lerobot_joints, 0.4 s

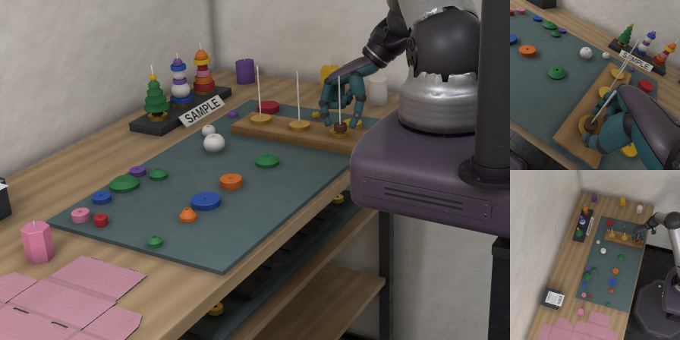R joints 51 51 -12 98 66 57 -112, 390 -296 900, -5 31 -95, 99 17 0, 22, tips 15 21 125, 15 73 126, 6 44 74, -10 41 65, -22 40 59. Torso joints 748. Base. Camera -330 1080 1504, 51 -75 -41, -84 -54 -7
{"j1.pos": 50.5, "j2.pos": 50.7, "j3.pos": -11.9, "j4.pos": 97.7, "j5.pos": 65.7, "j6.pos": 57.3, "j7.pos": -111.8, "grip.pos": 23, "thumb_x.pos": 14.9, "thumb_y.pos": 21.1, "thumb_z.pos": 124.5, "index_x.pos": 15.0, "index_y.pos": 72.7, "index_z.pos": 125.9, "middle_x.pos": 5.9, "middle_y.pos": 43.7, "middle_z.pos": 73.5, "ring_x.pos": -9.8, "ring_y.pos": 40.5, "ring_z.pos": 65.2, "little_x.pos": -21.8, "little_y.pos": 39.7, "little_z.pos": 58.7, "t1.pos": 747.6, "forward.pos": 0.0, "left.pos": 0.0, "turn_left.pos": 0.0}

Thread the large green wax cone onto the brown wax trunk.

{"j1.pos": 50.1, "j2.pos": 47.9, "j3.pos": -12.6, "j4.pos": 98.3, "j5.pos": 64.2, "j6.pos": 58.5, "j7.pos": -109.6, "grip.pos": 48, "thumb_x.pos": 14.9, "thumb_y.pos": 5.1, "thumb_z.pos": 124.5, "index_x.pos": 15.0, "index_y.pos": 88.7, "index_z.pos": 125.9, "middle_x.pos": 5.8, "middle_y.pos": 43.9, "middle_z.pos": 73.9, "ring_x.pos": -9.9, "ring_y.pos": 40.5, "ring_z.pos": 66.0, "little_x.pos": -21.4, "little_y.pos": 38.7, "little_z.pos": 60.1, "t1.pos": 747.7, "forward.pos": -0.1, "left.pos": 0.0, "turn_left.pos": 0.0}
